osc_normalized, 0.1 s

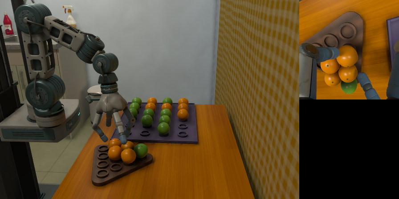R 423 -208 81, 10 -18 -98, 90 44 1, 58, tips 0 -39 157, 123 0 139, 0 38 157, -123 0 139. Base. Camera 650 -1096 580, -10 92 -37, 99 10 -3

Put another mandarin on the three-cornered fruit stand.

[0.086, 0.097, 0.031, 0.022, 0.006, -0.086, 0.27, 0.000, 0.000, 0.000, 0.000, 0.000, 0.000, 0.000, 0.000, 0.000, 0.000, 0.000, 0.000, 0.000, 0.000, 0.000]
